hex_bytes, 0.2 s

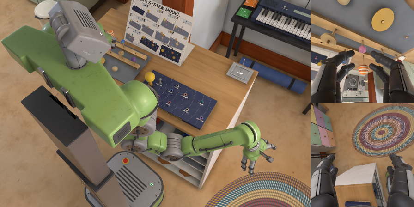R 398 1184 440, 42 91 -3, -68 29 -67, 126, tips 18 -74 147, 18 74 147, -18 74 147, -18 -74 147. L -323 1297 1207, 5 88 48, -99 0 11, 37, tips 18 27 146, 18 -26 147, -18 -27 147, -18 26 147. Base. Camera 2260, -3 85 52, 100 3 0

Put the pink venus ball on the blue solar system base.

8008008008008008000008008008008008008008008008008008008007F88018F3800800800B338008008008007F180080080080080080C801800800800
